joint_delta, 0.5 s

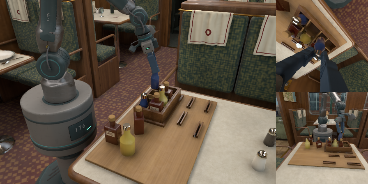R joints -40 4 125 -2 32 4, 388 292 192, 25 18 -95, -60 80 0, 24. Torso joints 49. Base. Camera 901 -526 619, -52 69 -50, 80 60 -1

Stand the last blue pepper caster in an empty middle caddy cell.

R506531522522448479492 B500500500
